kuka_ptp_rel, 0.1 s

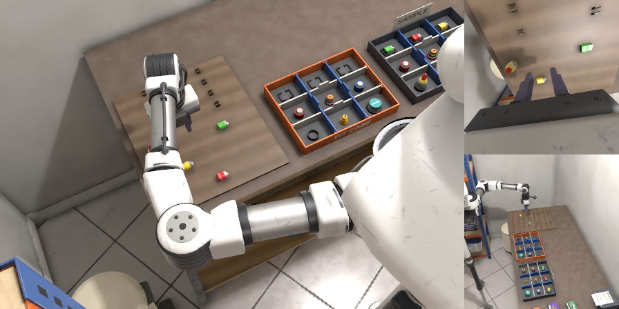R joints -68 89 91 103 -89 -89 -21, 723 138 93, 0 -1 -100, -25 -97 1, 35. Torso joints 654. Base. Camera 122 418 1085, 41 -29 -87, -65 -76 -5

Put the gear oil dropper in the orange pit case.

PTP_REL {A1 0.08, A2 -0.37, A3 0.01, A4 -3.33, A5 0.30, A6 0.05, A7 3.24}
SET_torso({t1 1.4})
